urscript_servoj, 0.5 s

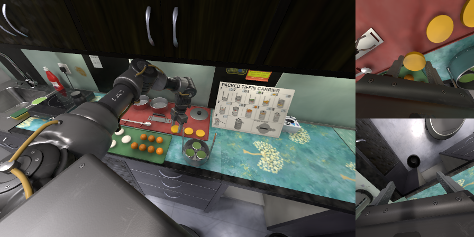R joints -5 132 -6 119 -58 30 128, 356 -524 327, 0 0 -100, 0 100 0, 110. L joints 92 26 -123 66 -72 18 -72, 571 345 58, -19 9 -98, -39 -92 -1, 57. Torso joints 803. Base. Head 33 44. Camera 120 44 662, 61 39 -69, 54 -84 0
servoj([-0.0850, 2.3022, -0.0981, 2.0847, -1.0043, 0.5272, 2.2364]) # right
rq_move(0) # right
servoj([1.5995, 0.4474, -2.1550, 1.1533, -1.2537, 0.3081, -1.2628]) # left
rq_move(123) # left
set_torso([0.803])
set_base([0.000, 0.000, 0.0000])
set_head([0.5704, 0.7680])

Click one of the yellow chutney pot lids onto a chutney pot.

servoj([-0.0825, 2.3045, -0.0974, 2.0849, -1.0055, 0.5299, 2.2365]) # right
servoj([1.7797, 0.6382, -2.1279, 1.8511, -1.2840, 0.1722, -0.9301]) # left
rq_move(147) # left
set_torso([0.801])
set_base([0.000, 0.000, -0.0002])
